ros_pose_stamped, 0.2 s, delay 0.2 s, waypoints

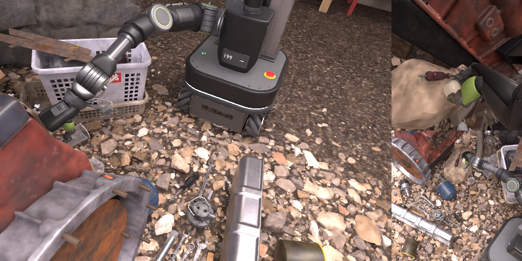R 722 -328 199, 15 -8 -99, 89 -43 16, 35, tips 16 25 114, 25 76 114, 6 76 115, -11 71 111, -28 72 99. Camera 1106 174 826, -70 -20 -69, -39 91 13
pose: {position: {x: 0.7223, y: -0.3280, z: 0.1986}, orientation: {x: 0.846, y: 0.527, z: 0.042, w: 0.071}}
gripper: {position: 0.0348}
thumb: {thumb_x: 0.0156, thumb_y: 0.0251, thumb_z: 0.1135}
index: {index_x: 0.0249, index_y: 0.0764, index_z: 0.1140}
middle: {middle_x: 0.0061, middle_y: 0.0757, middle_z: 0.1150}
ring: {ring_x: -0.0114, ring_y: 0.0706, ring_z: 0.1115}
little: {little_x: -0.0282, little_y: 0.0718, little_z: 0.0990}

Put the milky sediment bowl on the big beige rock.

pose: {position: {x: 0.7239, y: -0.3298, z: 0.1656}, orientation: {x: 0.846, y: 0.526, z: 0.043, w: 0.074}}
gripper: {position: 0.0198}
thumb: {thumb_x: 0.0166, thumb_y: 0.0300, thumb_z: 0.1125}
index: {index_x: 0.0248, index_y: 0.0755, index_z: 0.1139}
middle: {middle_x: 0.0062, middle_y: 0.0699, middle_z: 0.1136}
ring: {ring_x: -0.0114, ring_y: 0.0710, ring_z: 0.1115}
little: {little_x: -0.0281, little_y: 0.0717, little_z: 0.0990}
